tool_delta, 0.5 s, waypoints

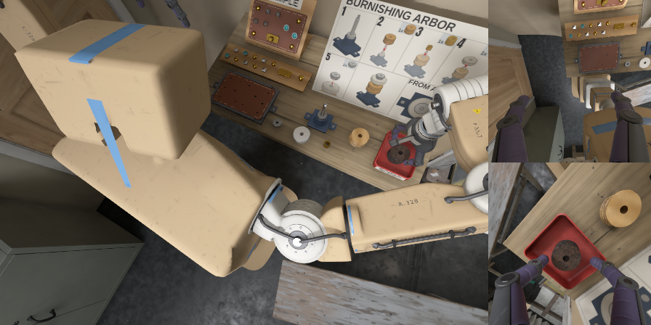R 358 787 251, 0 100 1, -26 -1 96, 65, tips 0 -41 146, 0 41 147. L -277 489 544, 0 100 0, 85 0 -53, 126, tips 0 75 146, 0 -74 147. Base. Camera 848, -13 95 28, 99 14 0

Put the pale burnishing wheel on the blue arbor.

R579583502500500500502t500499500i500500500 L500499500500500500500 B500500500
